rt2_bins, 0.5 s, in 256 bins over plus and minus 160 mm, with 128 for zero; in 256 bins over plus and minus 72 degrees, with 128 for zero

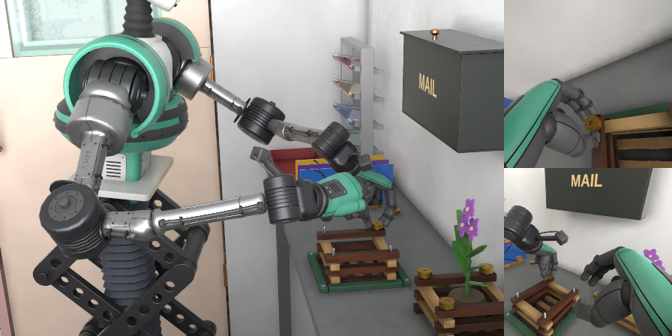R 454 -297 212, 7 70 -71, 84 34 43, 32, tips 15 23 125, 24 71 126, 6 70 125, -10 40 66, -22 39 59. L 547 -52 89, 0 0 -100, -88 -48 0, 21, tips 14 -28 124, 24 -65 125, 6 -64 126, -10 -40 66, -22 -39 60. Base. Camera 402 -1432 641, -8 95 -29, 100 7 -4

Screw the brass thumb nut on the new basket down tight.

0 128 128 128 128 128 128 169 128 128 128 128 128 128 128 128 128 128 128 128 128 128 128 128 128 128 128 128 122 245 129 119 126 127 131 127 127 131 126 128 128 126 129 127 126 128 128 128
